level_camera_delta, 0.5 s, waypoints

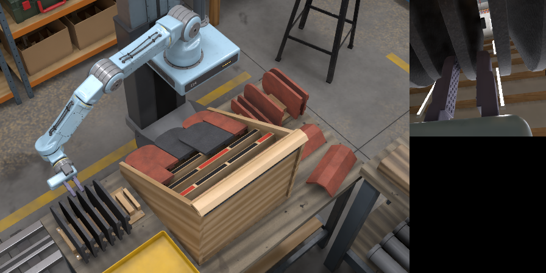R -408 1631 958, 61 26 -75, 78 -1 63, 20. Base. Camera 1723, 1 81 59, 100 -2 0

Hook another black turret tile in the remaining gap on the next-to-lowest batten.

R525512464499500500500 B500500500
